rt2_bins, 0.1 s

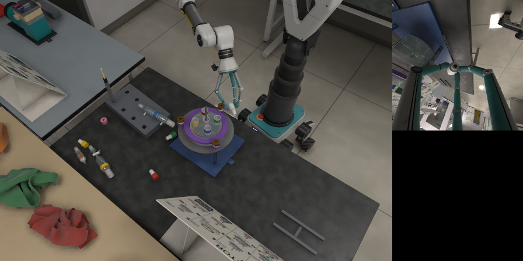R 418 3 94, 30 60 -74, -89 46 0, 19, tips 0 -30 201, 8 3 199, -8 3 199. Base. Camera 1085 527 1130, -37 -43 -82, -74 67 -2

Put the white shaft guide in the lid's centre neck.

0 127 128 133 128 128 128 249 128 128 128 128 128 128 128 128 128 128 128 128
